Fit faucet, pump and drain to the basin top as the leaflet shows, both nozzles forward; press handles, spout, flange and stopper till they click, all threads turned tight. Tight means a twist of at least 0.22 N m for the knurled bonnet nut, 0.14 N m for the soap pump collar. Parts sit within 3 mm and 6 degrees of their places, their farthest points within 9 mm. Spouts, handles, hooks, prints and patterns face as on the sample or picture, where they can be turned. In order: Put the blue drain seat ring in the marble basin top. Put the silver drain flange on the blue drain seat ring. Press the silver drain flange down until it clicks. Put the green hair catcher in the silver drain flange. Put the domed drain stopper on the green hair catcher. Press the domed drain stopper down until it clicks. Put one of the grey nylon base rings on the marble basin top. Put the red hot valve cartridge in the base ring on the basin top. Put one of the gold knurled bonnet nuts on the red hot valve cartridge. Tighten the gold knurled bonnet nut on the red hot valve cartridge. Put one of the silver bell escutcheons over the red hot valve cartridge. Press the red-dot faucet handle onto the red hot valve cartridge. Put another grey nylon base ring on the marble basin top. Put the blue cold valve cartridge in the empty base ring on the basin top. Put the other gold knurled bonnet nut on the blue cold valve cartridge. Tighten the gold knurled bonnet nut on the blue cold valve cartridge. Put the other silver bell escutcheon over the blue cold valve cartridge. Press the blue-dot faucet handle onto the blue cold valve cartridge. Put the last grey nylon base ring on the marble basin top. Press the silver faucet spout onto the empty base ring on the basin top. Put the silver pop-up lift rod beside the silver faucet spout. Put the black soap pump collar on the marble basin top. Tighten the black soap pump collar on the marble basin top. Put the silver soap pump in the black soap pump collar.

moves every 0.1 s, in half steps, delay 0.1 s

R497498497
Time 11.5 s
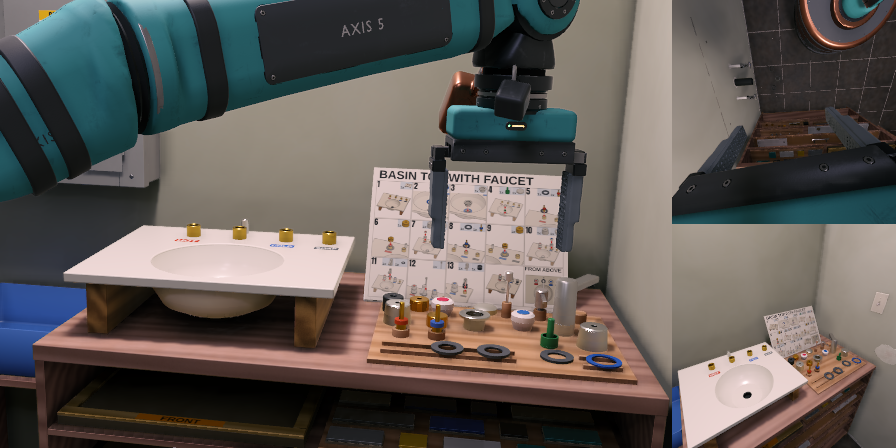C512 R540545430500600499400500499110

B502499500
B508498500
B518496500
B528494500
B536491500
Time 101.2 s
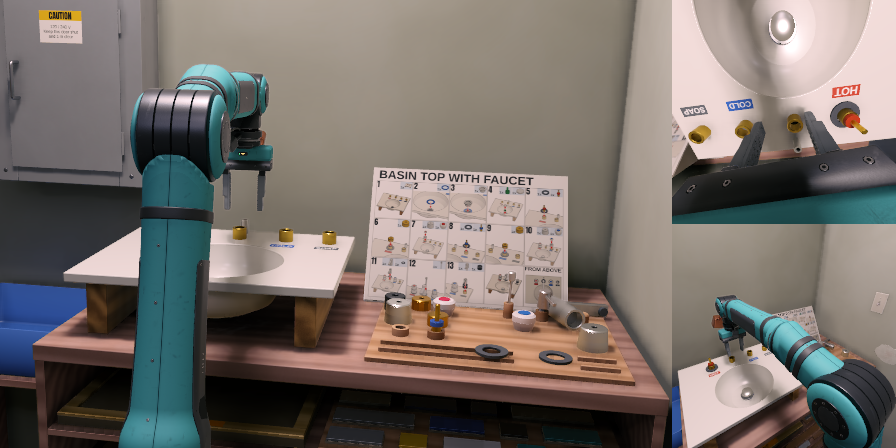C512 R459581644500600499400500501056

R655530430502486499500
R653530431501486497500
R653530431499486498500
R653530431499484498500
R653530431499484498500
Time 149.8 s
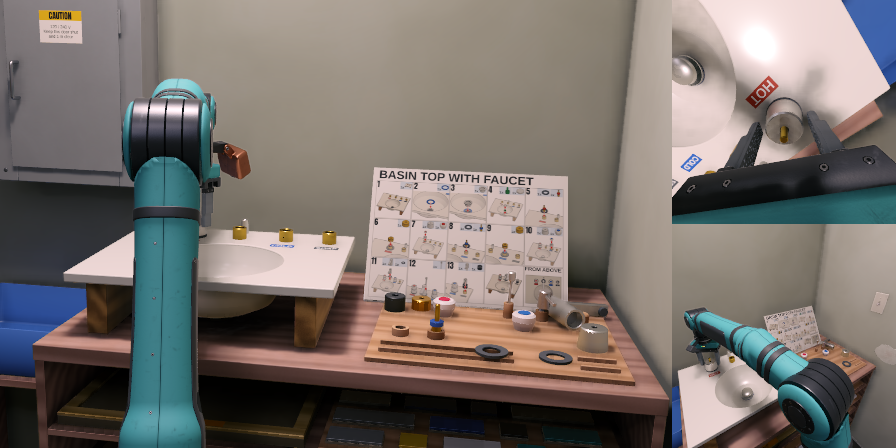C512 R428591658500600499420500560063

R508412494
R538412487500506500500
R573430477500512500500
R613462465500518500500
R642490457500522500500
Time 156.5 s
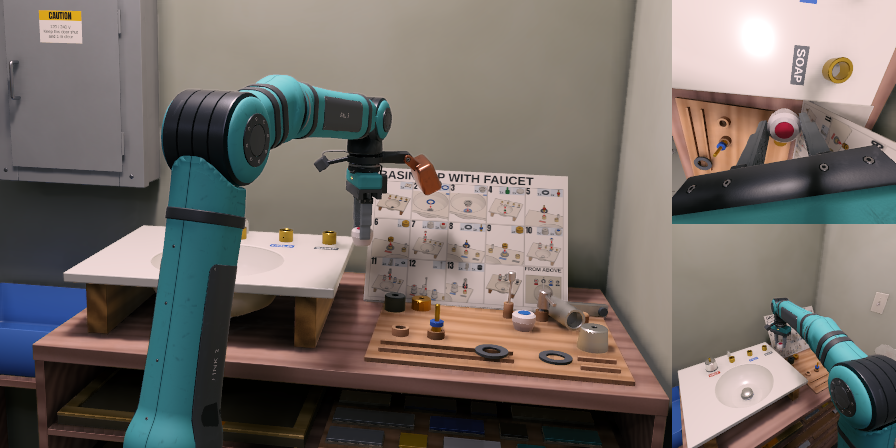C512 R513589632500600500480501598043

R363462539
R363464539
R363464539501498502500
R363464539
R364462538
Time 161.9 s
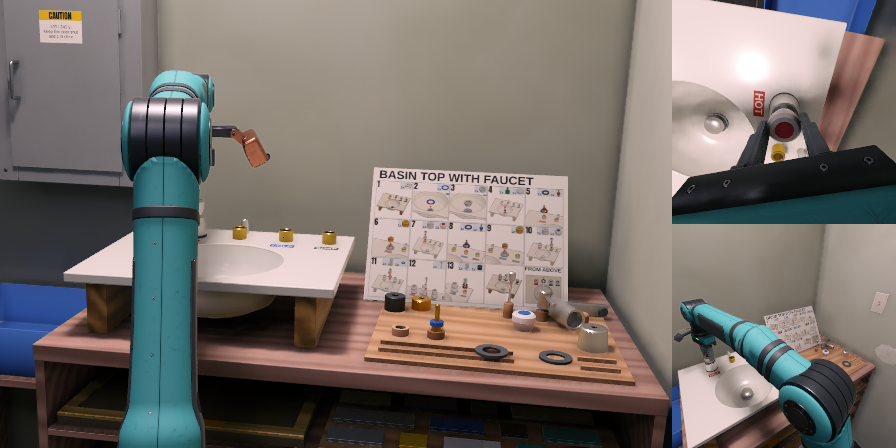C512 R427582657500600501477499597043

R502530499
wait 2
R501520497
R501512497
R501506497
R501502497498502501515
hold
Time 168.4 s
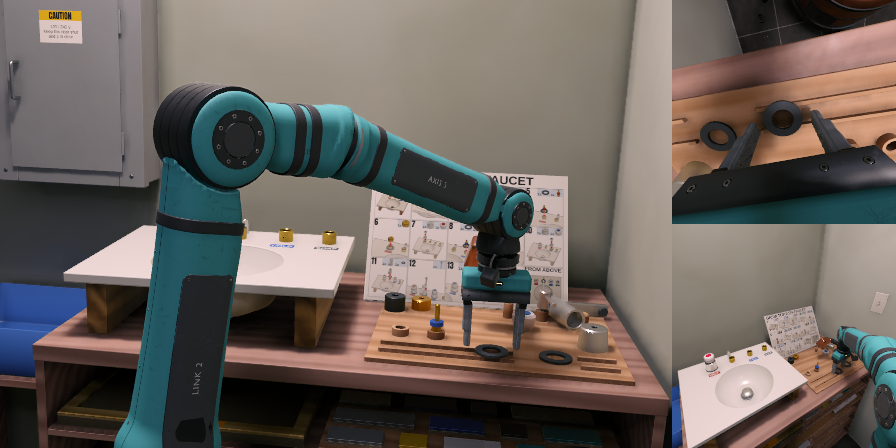C512 R570621565500600500401500512073

hold
hold
hold
R499498498500500500477
hold
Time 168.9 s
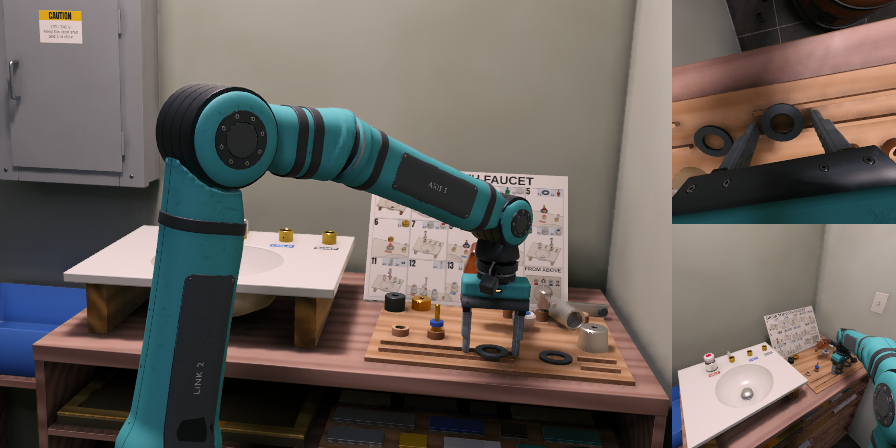C512 R570624565500600500401500512071

hold
hold
hold
R499496498500500500491
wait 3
R497484497
R494466500
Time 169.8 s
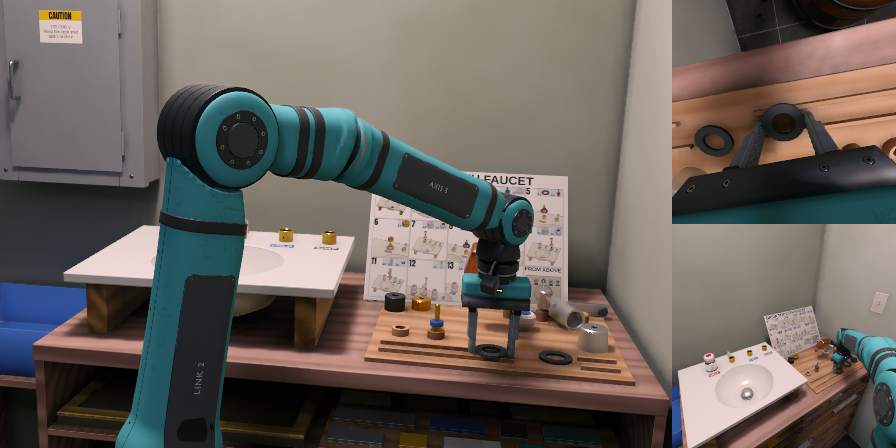C512 R570623565500600500401500512055

R481438512
R465418530
R441412552
R423420570
R409434583
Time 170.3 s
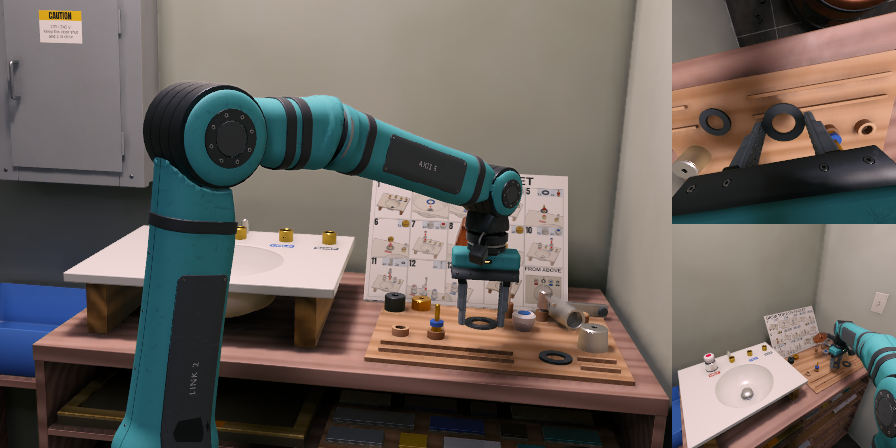C512 R563609572500600500401501512055

R401446590
R397456592
R396462594
R396466594
R394468595
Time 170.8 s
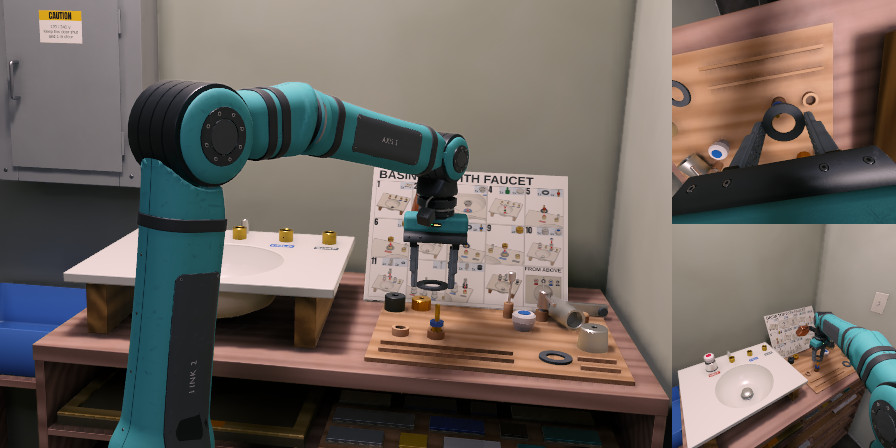C512 R542600591501600500401501512055

R394468595
R394468595
R396468594
R397468596
R394468595
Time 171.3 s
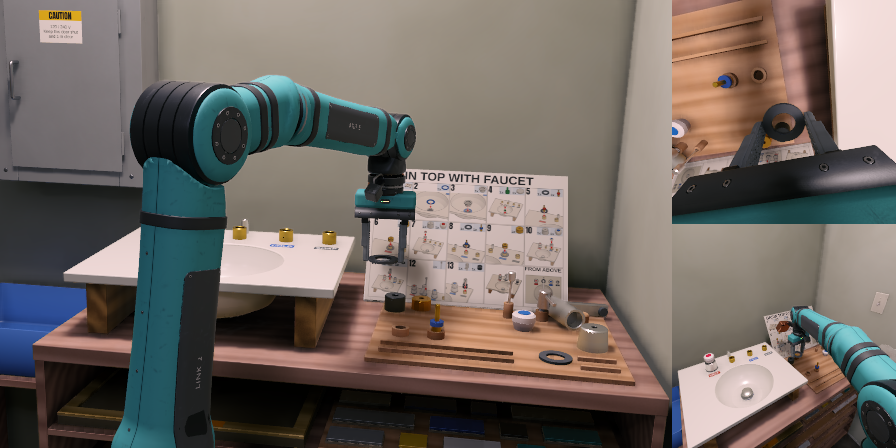C512 R524595608501600500401501512055

R394468595
R394468595
R396468594
R396468594
R395470597
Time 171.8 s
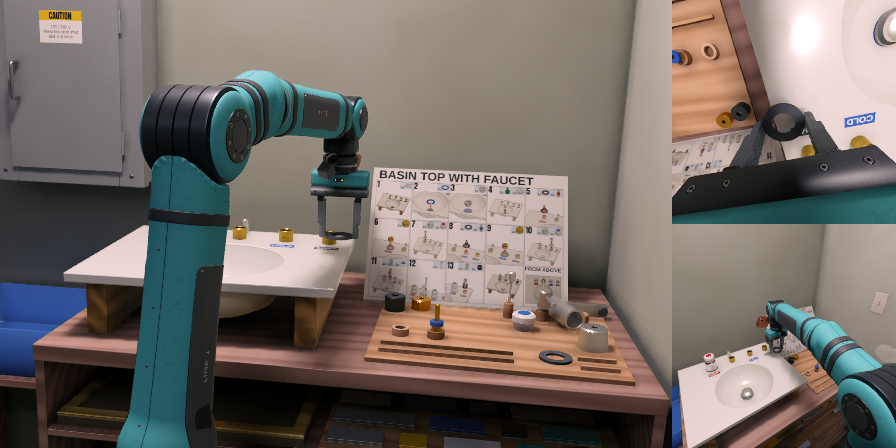C512 R502588628501600500401501512055

R394472595
R396478594
R407496584
R422512569
R449526545
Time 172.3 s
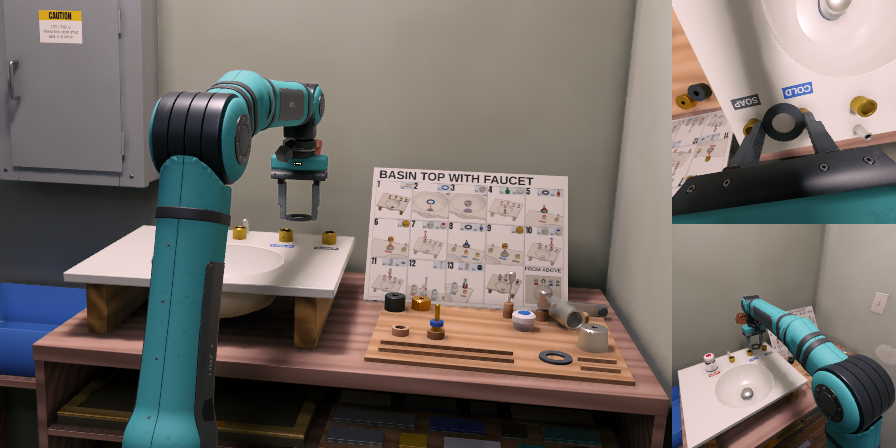C512 R482585647501600500401501512055

R470526523
R488518507
hold
hold
hold
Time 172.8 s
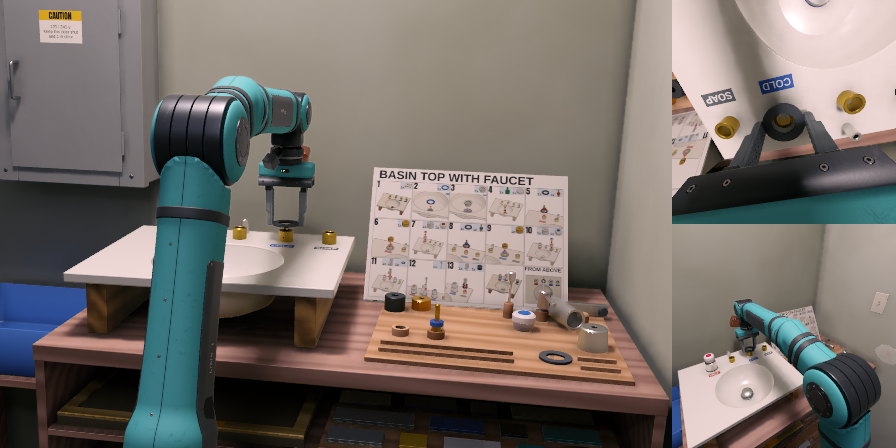C512 R477589652500600500401500512055

hold
hold
R499498498
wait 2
R499500498
R500504500
R500508500
R500512500
R499512498
R498512496
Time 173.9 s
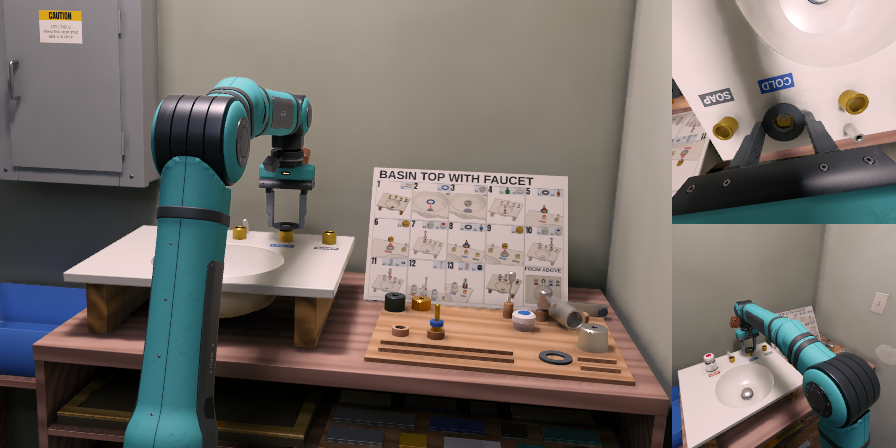C512 R477591652500600500401500512055

R498512496
R499512498
R499512498
R499512498
R499512498
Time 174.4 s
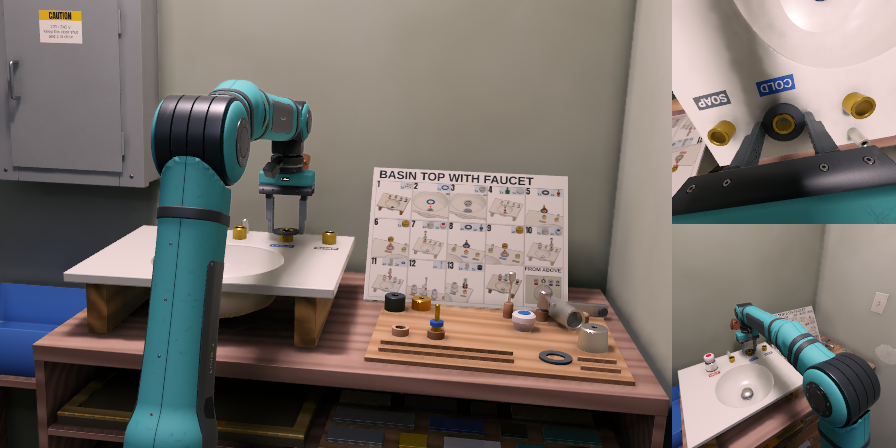C512 R477594652500600500401500512055

R499512498
R499512498
R499514498
R499510498
hold
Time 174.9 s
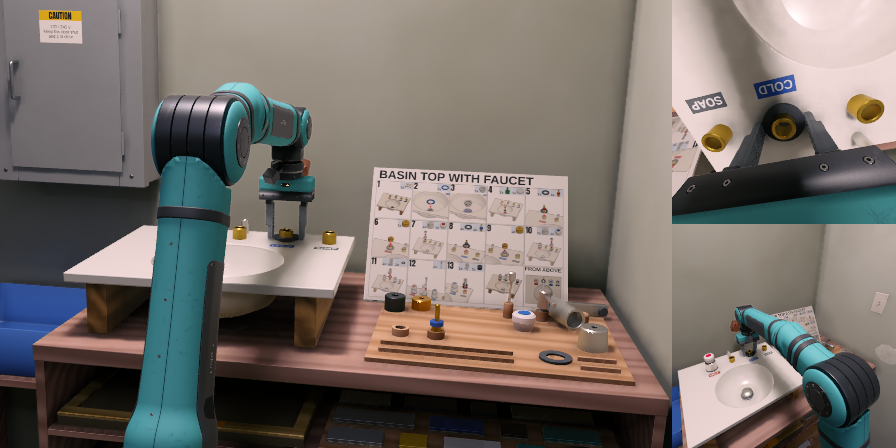C512 R477597652500600500401500512055

hold
hold
R499498498500500500514
hold
hold
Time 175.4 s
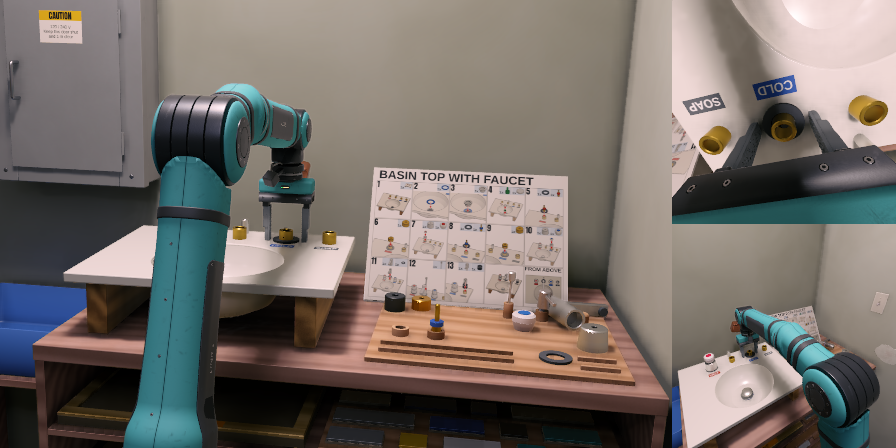C512 R477598652500600500401500512069

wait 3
R499486498
R499470498
R503446492
R513432484
R539440463
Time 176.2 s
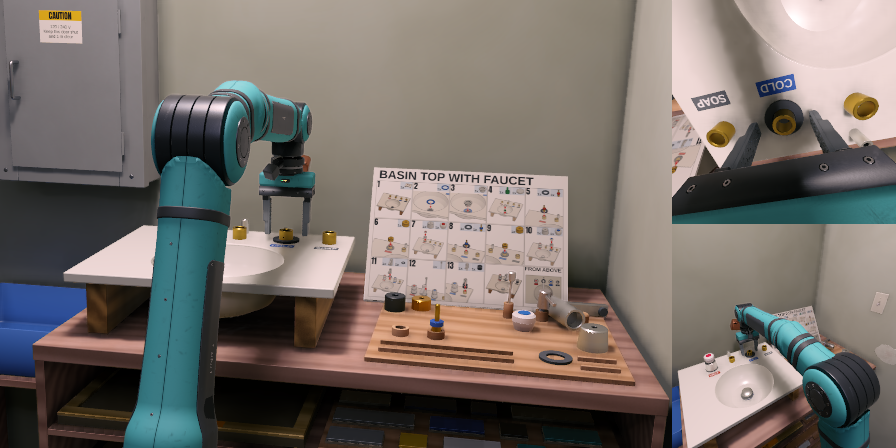C512 R477593652500600500401500512069

R564456439
R586482419
R597498409500500500460
R602508406500500500460
R602514406500500500462
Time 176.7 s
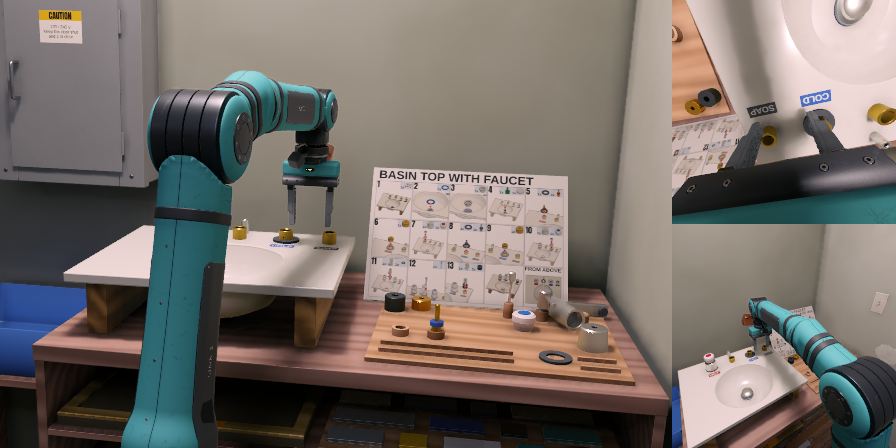C512 R494587637500600500401500512041

R601516404
R601514404
R601514404
R602514406
R601516404
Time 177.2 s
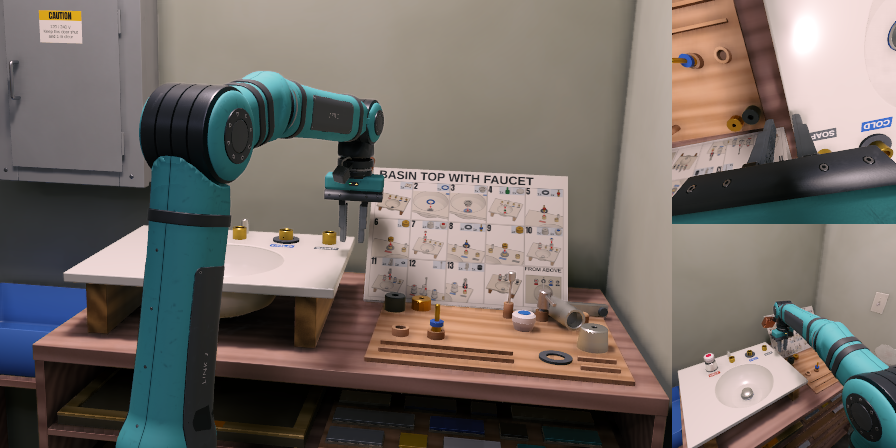C512 R513590620499600501401499512025

R601514404
R601514404
R601514404
R600522407
R597526410
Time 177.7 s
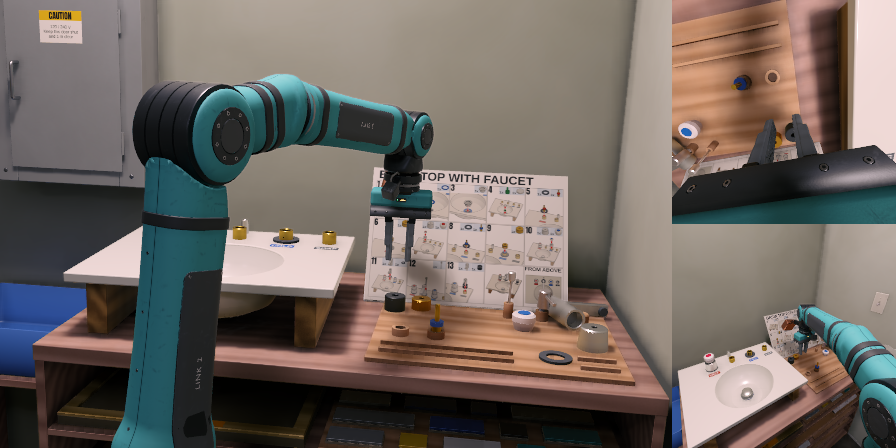C512 R536594599499600501401499512025

R583536423
R566544439
R540544460
R521536476
R507520491
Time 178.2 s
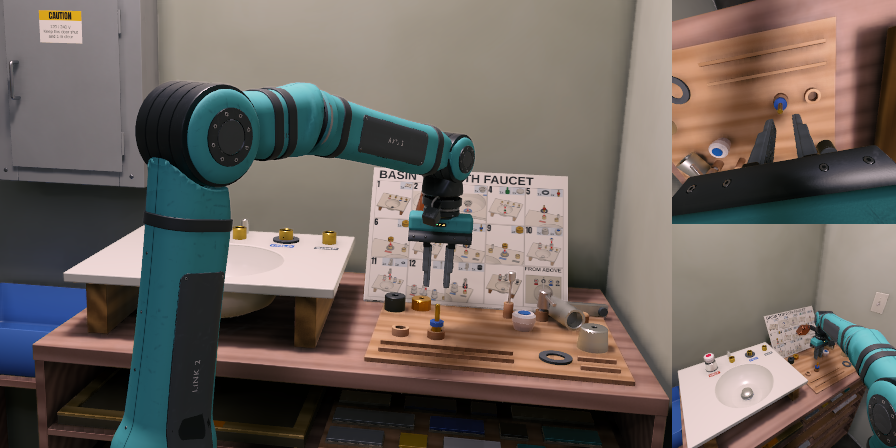C512 R549603587500600500401499512025

R500508496
hold
hold
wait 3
R499506498
R498518496
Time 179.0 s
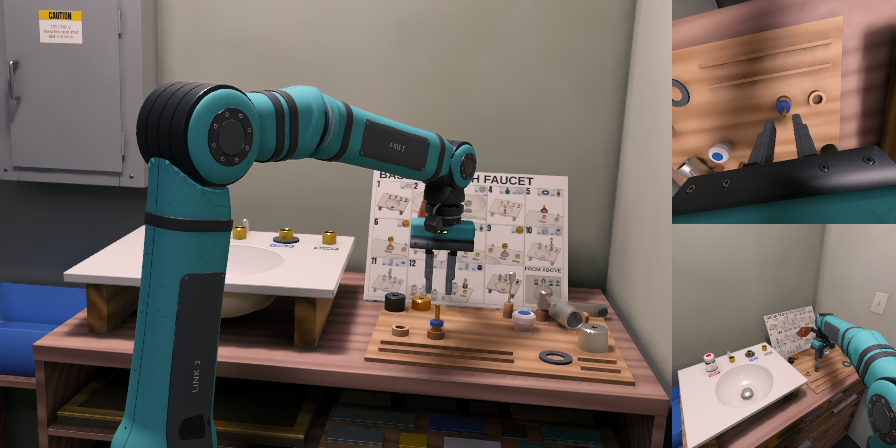C512 R550605587500600500401500512025

R498536496
R498550496
R499554498
R499550498
R499536498
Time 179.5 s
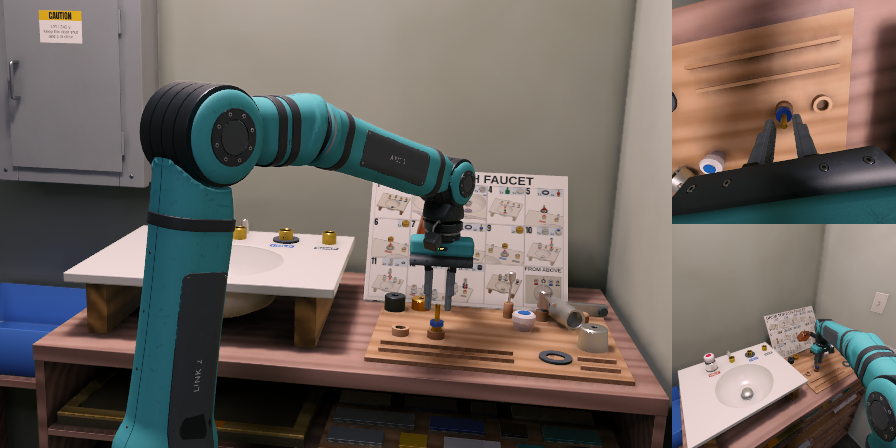C512 R550614587500600500401500512025

R498524496
R497512499
R497504499
hold
R499498498500500500476
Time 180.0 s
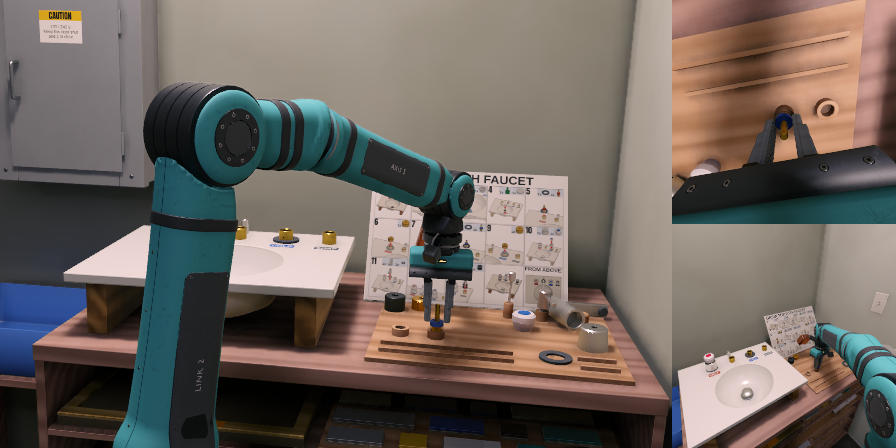C512 R550617587500600500401500512025

hold
hold
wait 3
R497484499
R497468499
R494442500
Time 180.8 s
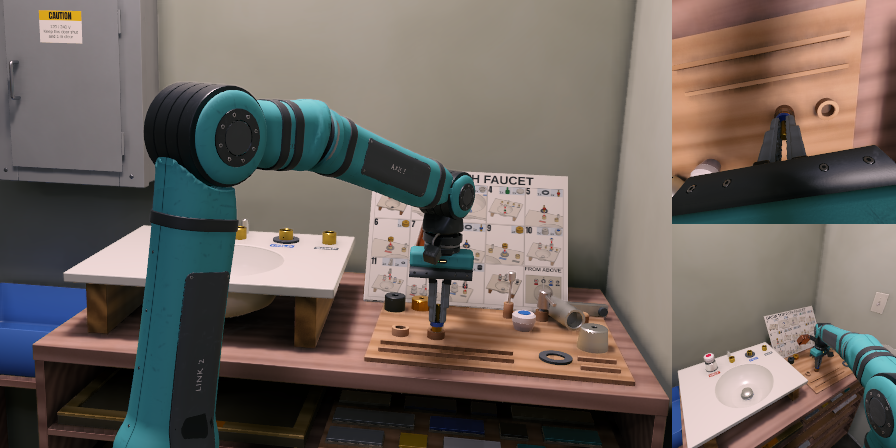C512 R550617587500600500401500512008

R488424507
R468410526
R445406546
R421414567
R409424578
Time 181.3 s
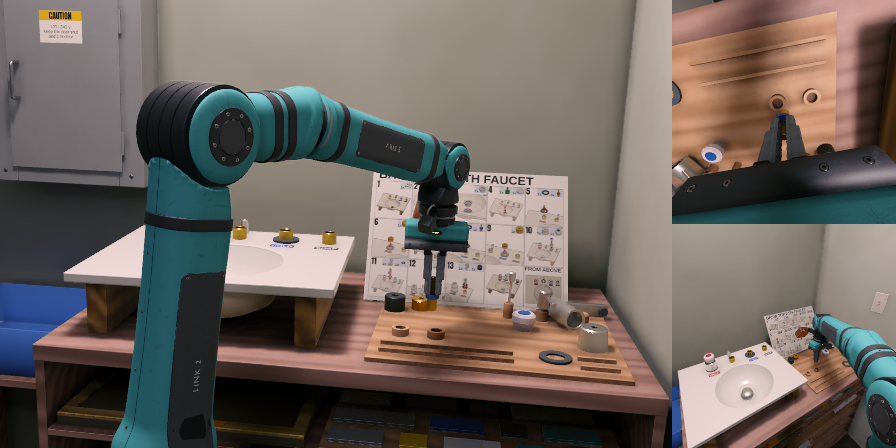C512 R544601592500600500401500512008

R401438586
R396448590
R394456589
R393458591
R393460591
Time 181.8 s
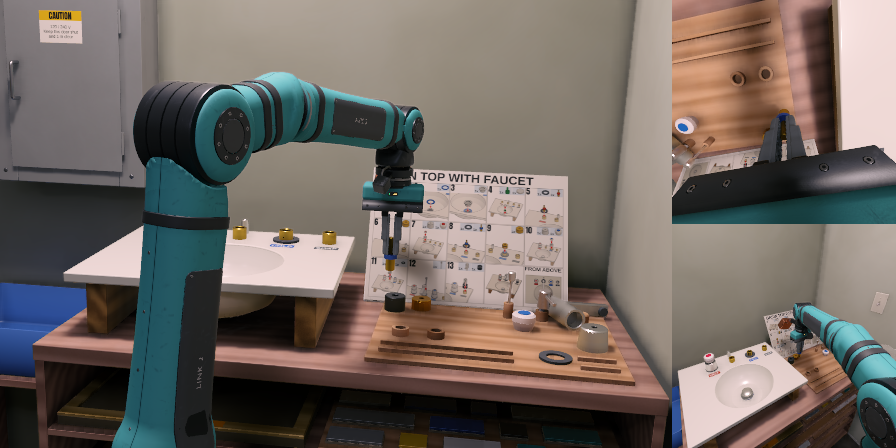C512 R527591608500600500401500512008

R393460593
R393460593
R393460591
R393462591
R393462591
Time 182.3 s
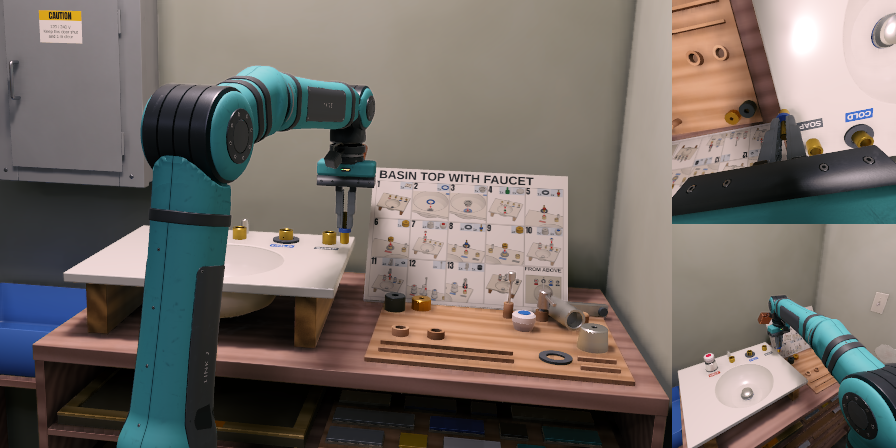C512 R505583627500600500401500512008

R393466591
R394472591
R404488582
R420506567
R445520544
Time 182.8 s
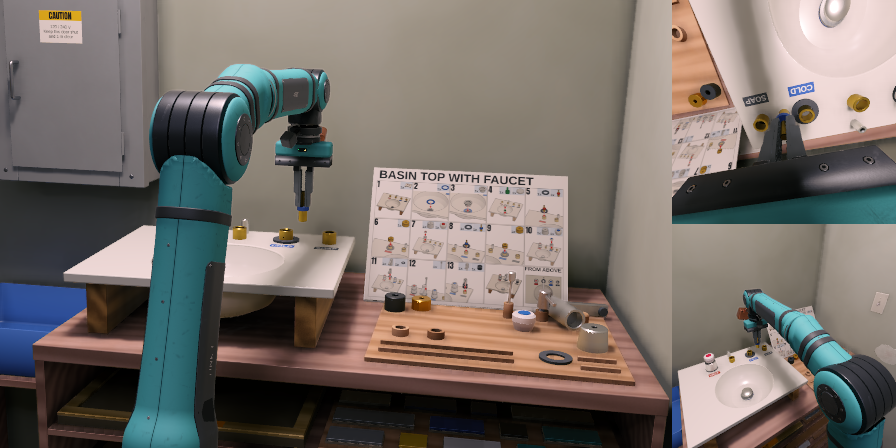C512 R484577646500600500401500512008

R470524523
R488518507
hold
hold
hold
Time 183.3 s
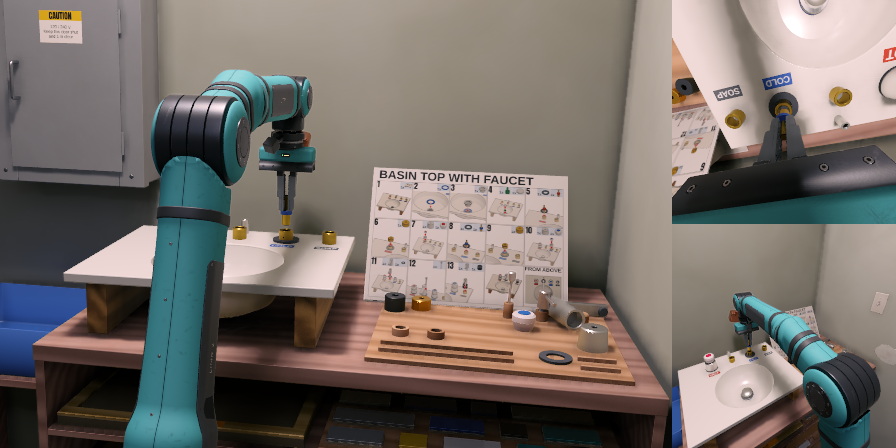C512 R477581652500600500401500512008

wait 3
R499500498
R499504498
R499508498
R499510498
R498510496
R498510496
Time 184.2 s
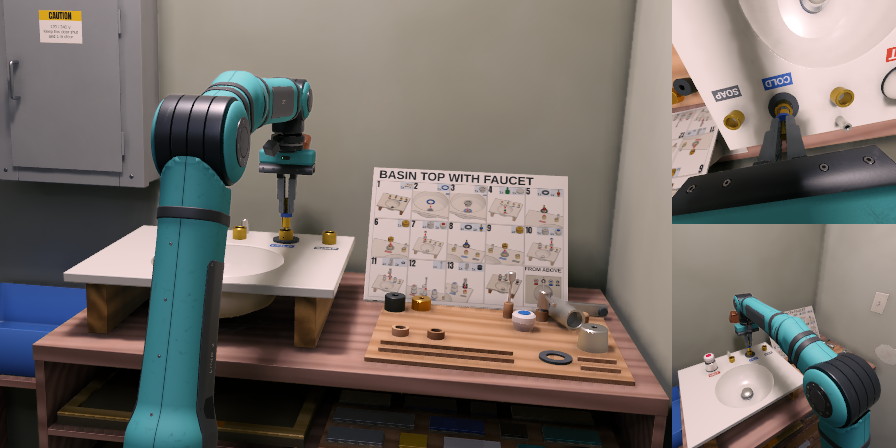C512 R477583652500600500401500512008

R498510496
R499510498
R499508498
hold
hold
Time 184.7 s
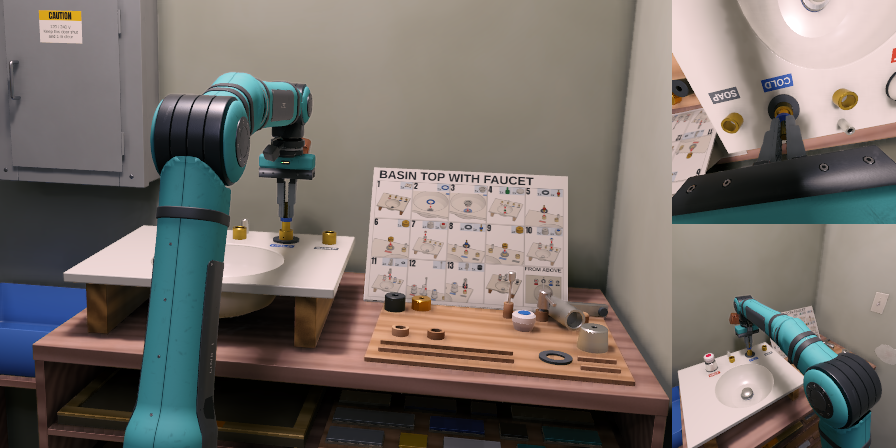C512 R477585651500600500401500512008

hold
R497508499
R497514499
R497520499
R499522498
R499524498
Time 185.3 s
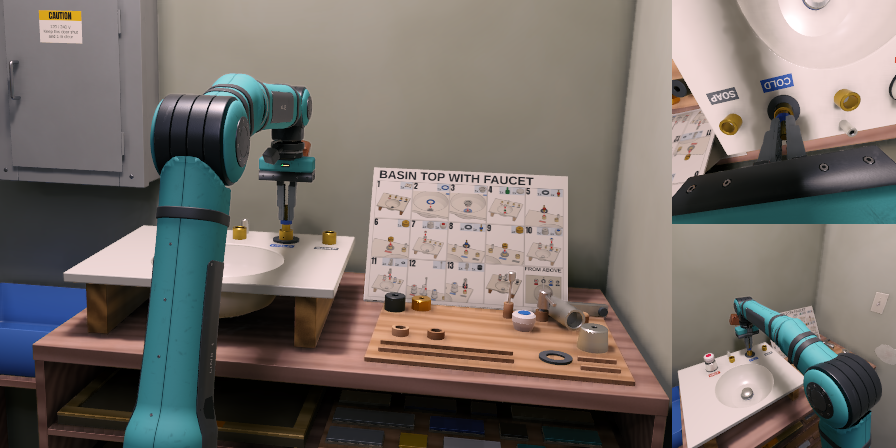C512 R477587652500600500401500512008

R499524498
R499524498
R497524499
hold
hold
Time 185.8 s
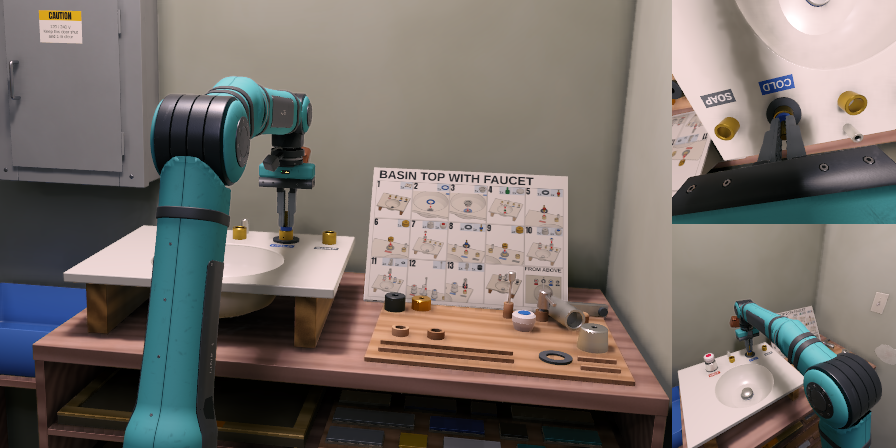C512 R477590652500600501401500512008

hold
R499510498
R499504498498500501514
hold
R499504498
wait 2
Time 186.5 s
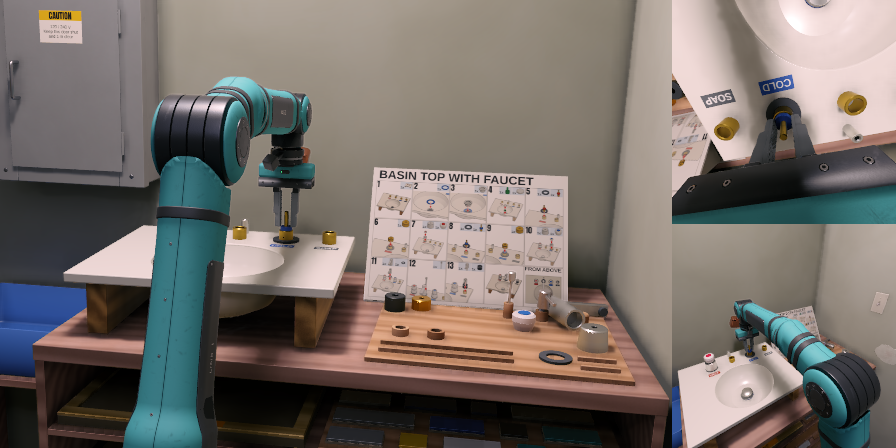C512 R477590652500600500401500512022

hold
R499488498
R499470498
R503442497502498499500
R508420494502490499500
R531426487502468499500
R556450479500444500500
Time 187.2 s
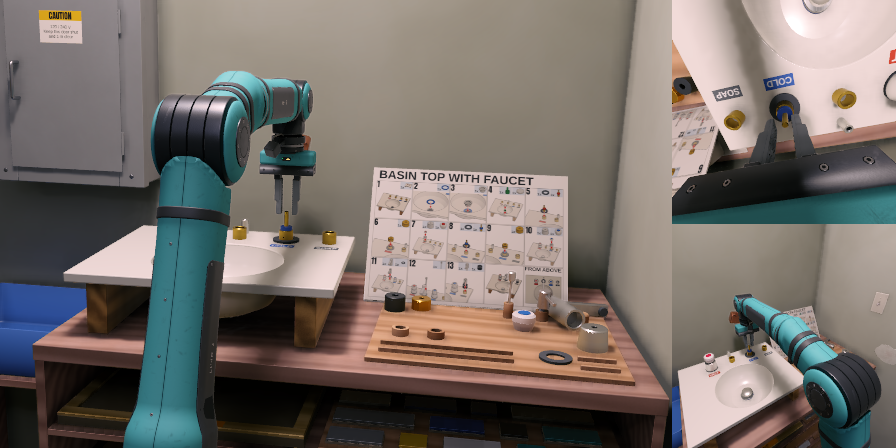C512 R478581651500600500400500509022

R585486470500416500500
R603512462500398500534
R615532459500386500500
R619544458500384500500
R620550460500382500500
